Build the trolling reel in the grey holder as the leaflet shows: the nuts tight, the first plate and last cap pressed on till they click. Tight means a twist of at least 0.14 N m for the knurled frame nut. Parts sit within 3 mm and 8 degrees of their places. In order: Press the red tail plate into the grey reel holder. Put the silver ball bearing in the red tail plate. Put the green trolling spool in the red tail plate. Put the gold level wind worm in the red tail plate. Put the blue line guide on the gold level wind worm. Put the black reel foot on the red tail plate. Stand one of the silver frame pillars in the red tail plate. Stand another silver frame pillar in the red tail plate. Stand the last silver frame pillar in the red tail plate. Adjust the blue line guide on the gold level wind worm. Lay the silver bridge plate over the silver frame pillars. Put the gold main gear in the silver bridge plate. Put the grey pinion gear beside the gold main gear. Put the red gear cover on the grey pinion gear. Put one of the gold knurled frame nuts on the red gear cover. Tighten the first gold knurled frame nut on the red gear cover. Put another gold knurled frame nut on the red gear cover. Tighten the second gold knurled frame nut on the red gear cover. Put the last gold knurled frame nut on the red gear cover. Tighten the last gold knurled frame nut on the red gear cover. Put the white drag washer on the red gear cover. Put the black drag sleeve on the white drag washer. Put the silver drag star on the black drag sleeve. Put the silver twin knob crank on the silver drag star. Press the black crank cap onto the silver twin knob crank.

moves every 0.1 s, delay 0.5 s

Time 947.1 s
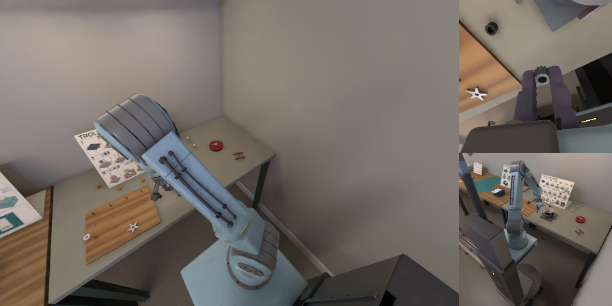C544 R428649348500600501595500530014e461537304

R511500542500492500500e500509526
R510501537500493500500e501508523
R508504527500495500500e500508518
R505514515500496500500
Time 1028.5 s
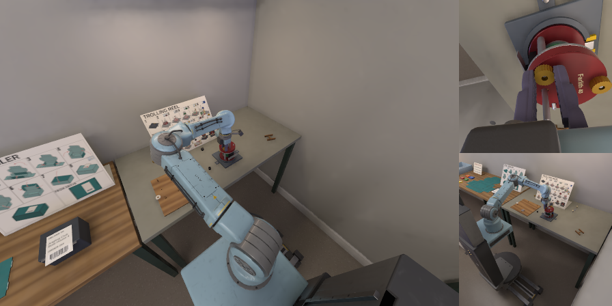C544 R494651410500600501444500583019e445589346

R500500501500497500500
R502500500500486500500
R504500500500472500500
R504501502500457500500
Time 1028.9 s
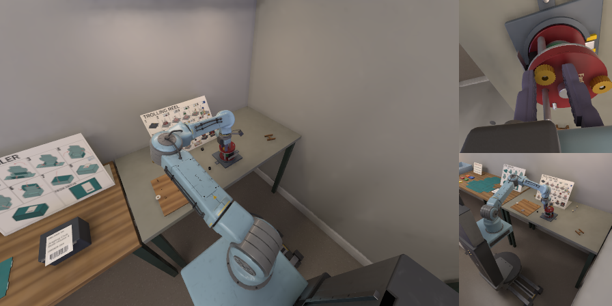C544 R494651410500600500444500583026e445589346

R503500504500448500500
R502500506500445500500
R501500506500443500500
R500500506500444500500e519478503
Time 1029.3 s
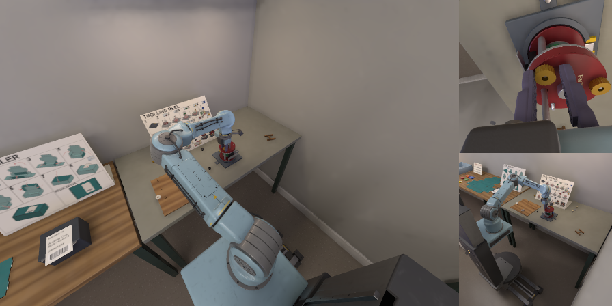C544 R495651410500600500433500574025e446586346

R498499506500444500500e519479503
R497499505500444500500e520480503
R496499505500443501500e521480502
R495500504500444500500
